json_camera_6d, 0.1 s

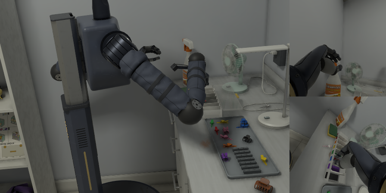R 251 -12 1640, 14 92 37, 18 -39 90, 0, tips 15 39 125, 16 57 126, 6 44 68, -10 41 61, -22 40 56. L 69 -218 1820, 99 12 -13, -13 99 -9, 15, tips 15 -32 124, 21 -62 125, 4 -62 125, -13 -62 121, -28 -64 109. Base. Camera 753, -8 -92 -39
{"right": {"position": [0.251, -0.012, 1.640], "rotation": [-0.974, 0.058, 0.219, 0.179, -0.393, 0.902], "gripper": 0.000, "thumb": [0.015, 0.039, 0.125], "index": [0.016, 0.057, 0.126], "middle": [0.006, 0.044, 0.068], "ring": [-0.010, 0.041, 0.061], "little": [-0.022, 0.040, 0.056]}, "left": {"position": [0.069, -0.218, 1.820], "rotation": [-0.115, -0.110, -0.987, -0.129, 0.987, -0.095], "gripper": 0.015, "thumb": [0.015, -0.032, 0.124], "index": [0.021, -0.062, 0.125], "middle": [0.004, -0.062, 0.125], "ring": [-0.013, -0.062, 0.121], "little": [-0.028, -0.064, 0.109]}, "base": [0.000, 0.000, 0.000]}

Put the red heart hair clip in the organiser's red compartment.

{"right": {"position": [0.247, -0.038, 1.686], "rotation": [-0.989, -0.016, 0.147, 0.141, -0.394, 0.908], "gripper": 0.000, "thumb": [0.015, 0.045, 0.123], "index": [0.017, 0.052, 0.125], "middle": [0.006, 0.044, 0.069], "ring": [-0.010, 0.041, 0.062], "little": [-0.021, 0.039, 0.056]}, "left": {"position": [0.069, -0.218, 1.820], "rotation": [-0.116, -0.110, -0.987, -0.129, 0.987, -0.094], "gripper": 0.015, "thumb": [0.015, -0.032, 0.124], "index": [0.021, -0.062, 0.125], "middle": [0.004, -0.062, 0.125], "ring": [-0.013, -0.062, 0.121], "little": [-0.028, -0.064, 0.109]}, "base": [0.000, 0.000, 0.000]}
